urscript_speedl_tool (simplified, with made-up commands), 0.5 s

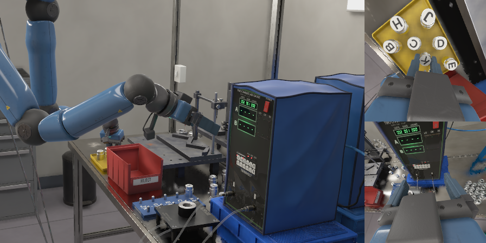R 68 309 1215, 73 49 49, 56 0 -83, 94. L -274 659 1988, 9 95 29, 95 0 -31, 30. Base. Camera 707, 1 24 97, 100 -4 0

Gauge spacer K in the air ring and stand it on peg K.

right: speedl(in_tool([0.000, 0.000, 0.000, 0.00, 0.00, 0.00]), a=5)
right: rq_move(0)
left: speedl(in_tool([0.018, 0.000, -0.059, 0.00, 0.00, 0.00]), a=5)
left: rq_move(254)
set_base([0.000, 0.000, 0.000])
